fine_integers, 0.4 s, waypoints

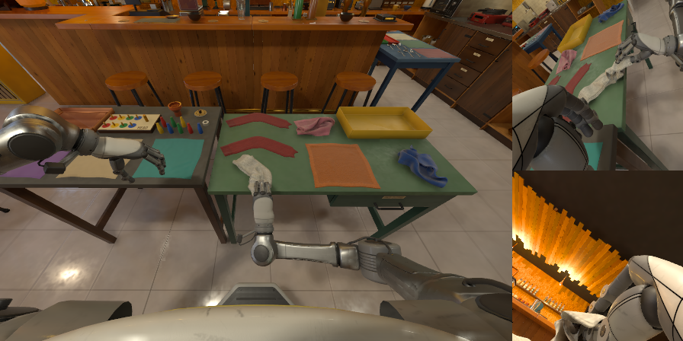R 509 -10 874, 97 0 -25, 25 0 97, 0, tips 17 40 135, 24 55 136, 6 55 137, -12 52 132. L 461 343 1000, 0 0 -100, -50 87 0, 69, tips 12 -8 134, 25 -94 135, 7 -93 135, -11 -94 131. Base. Head 0 50. Camera 131 2 1415, 64 0 -77, 0 -100 0
50915,-1040,87423,13914,13893,10802,0,1668,3976,13508,2394,5510,13589,646,5504,13670,-1152,5164,13179,46122,34271,99965,-8048,30334,16,6924,1161,-809,13407,2502,-9370,13549,658,-9336,13544,-1146,-9422,13139,0,0,0,-16,8715

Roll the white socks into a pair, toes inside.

54404,-1132,90621,13957,14079,10752,0,1942,6536,12547,2166,4083,12989,575,4551,13192,-1152,5151,13175,46090,34269,99984,-8047,30331,17,6932,1143,-774,13396,2499,-9407,13547,653,-9326,13547,-1141,-9465,13133,23,0,0,-11,8715
